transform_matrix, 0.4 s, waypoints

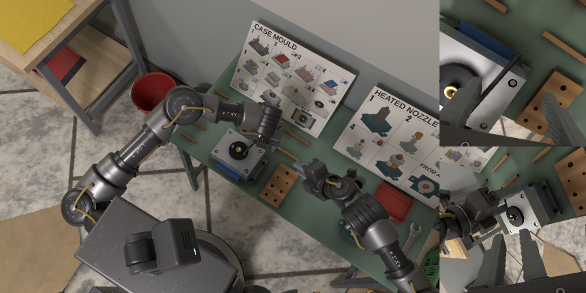R 484 -192 297, 30 64 -71, -30 -64 -71, 18. L 554 -42 147, -1 0 -100, 23 -97 0, 72. Base. Camera 82 -179 1347, 30 20 -93, 51 -86 -2
right matrix: 0.908 -0.297 0.296 0.484 -0.419 -0.642 0.642 -0.192 0.000 -0.707 -0.707 0.297; gripper: 0.018
left matrix: 0.972 0.234 -0.008 0.554 0.234 -0.972 -0.001 -0.042 -0.008 -0.001 -1.000 0.147; gripper: 0.072
base: 0.000 0.000 0.000

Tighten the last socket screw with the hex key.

right matrix: 0.908 -0.296 0.296 0.483 -0.419 -0.642 0.643 -0.192 0.000 -0.708 -0.707 0.298
left matrix: 0.950 0.313 -0.003 0.501 0.313 -0.950 -0.004 -0.071 -0.004 0.003 -1.000 0.147
